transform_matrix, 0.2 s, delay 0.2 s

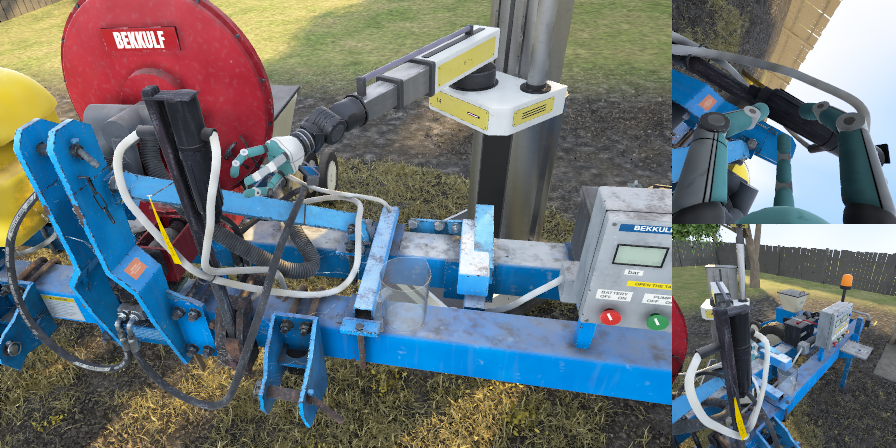R 924 238 393, 96 23 -13, 13 3 99, 41, tips 0 -28 147, 25 14 147, -24 14 147. Camera 1194 1147 925, -38 -72 -58, -85 52 -9
matrix: -0.233 0.132 0.963 0.924 0.972 0.028 0.232 0.238 0.004 0.991 -0.135 0.393; gripper: 0.041; thumb: 0.000 -0.028 0.147; index: 0.025 0.014 0.147; middle: -0.024 0.014 0.147

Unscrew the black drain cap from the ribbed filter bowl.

matrix: -0.233 0.119 0.965 0.924 0.972 0.025 0.232 0.238 0.004 0.993 -0.121 0.357; thumb: 0.000 -0.029 0.147; middle: -0.025 0.014 0.147
